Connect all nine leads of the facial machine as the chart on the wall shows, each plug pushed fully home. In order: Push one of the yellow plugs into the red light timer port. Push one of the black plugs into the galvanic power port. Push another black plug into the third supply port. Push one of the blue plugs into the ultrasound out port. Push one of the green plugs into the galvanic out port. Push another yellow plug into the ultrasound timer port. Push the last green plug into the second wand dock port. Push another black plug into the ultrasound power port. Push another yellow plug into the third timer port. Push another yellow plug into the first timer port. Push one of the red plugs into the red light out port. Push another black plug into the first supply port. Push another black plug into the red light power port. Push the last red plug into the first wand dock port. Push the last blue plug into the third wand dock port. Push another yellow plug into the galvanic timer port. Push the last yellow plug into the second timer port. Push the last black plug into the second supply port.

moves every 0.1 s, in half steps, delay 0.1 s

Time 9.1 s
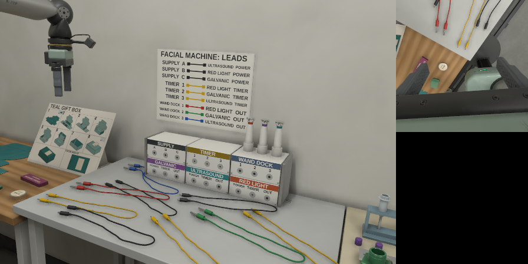C514 R398537508500600500516500401110e332474446

hold
B502499503
B506496511
B512491522
B519486532
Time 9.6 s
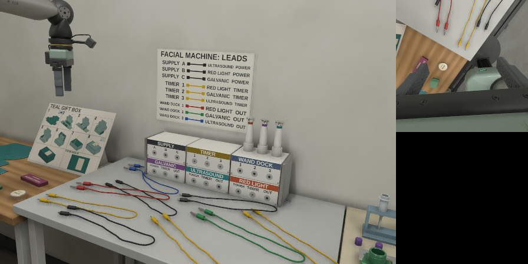C514 R398537509500600500518500402110e333474446

B524481542
B528476551
B533471559
B536466566
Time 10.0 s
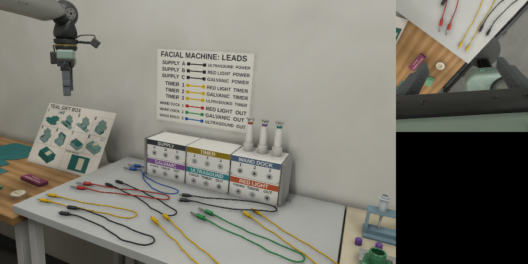C514 R401537513500600500534500406110e348474440

B536461571
B536457575
B535454577
B533451577
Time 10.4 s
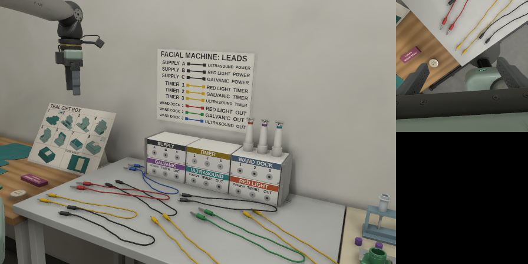C514 R403537515500600500555500416110e368474432

B529450576
B525450574
B521452570
B516455564
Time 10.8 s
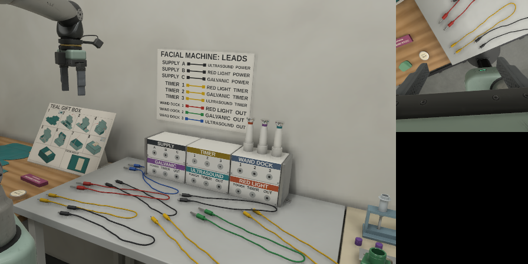C514 R403537512500600500570500429110e383474425

B512460557
B509465550
B506471541
B504479531
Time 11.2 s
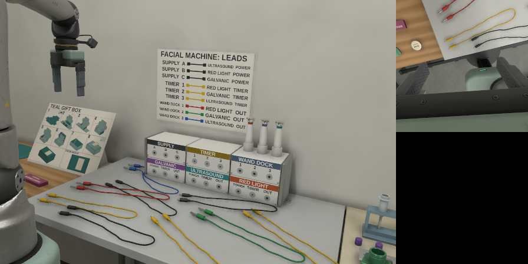C514 R402537506500600500582500443110e400474416

B502486520
B501493510
hold
hold
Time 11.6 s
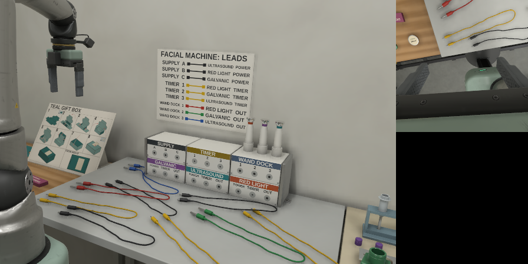C514 R401537505500600500584500446110e403474415

hold
hold
hold
hold
R519510497501496498500
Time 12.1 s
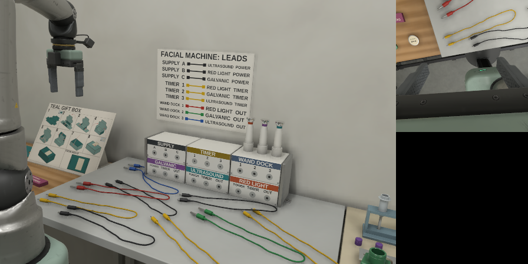C514 R401537505500600500584500446110e403474415

R540520497503492497500
R559528494505488498500
R572534493505484498483
R583540493506482496500
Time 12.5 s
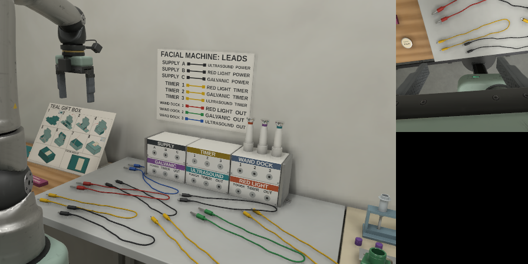C514 R413543504502600503589500454094e404474413

R592544492508480497481
R594546491508480497500
R594546491508480497483
R594546491508480497500
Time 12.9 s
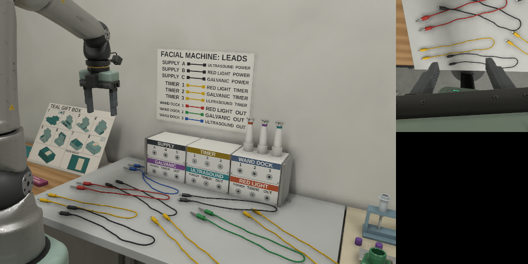C514 R431552502503600509594500467061e405474412

R594546491510480497483
R594546491510480497500
R594546491508478497482
R593546490508478497500
